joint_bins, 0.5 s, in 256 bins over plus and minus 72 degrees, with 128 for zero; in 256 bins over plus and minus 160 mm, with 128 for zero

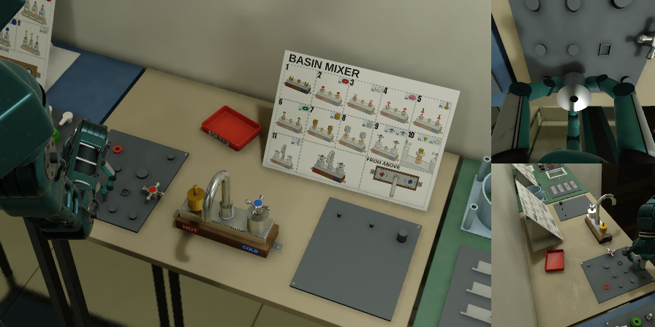R joints -34 21 64 28 -54 133, 441 296 52, 0 -1 -100, -33 -94 1, 44, tips 0 -29 151, 27 16 152, -27 16 152. Torso joints 838. Base. Camera -327 -645 1383, 57 37 -73, 55 -84 0

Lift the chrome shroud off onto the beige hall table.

128 130 118 131 135 123 51 128 128 128 128 129 128 128 128 128 128 128 128 128
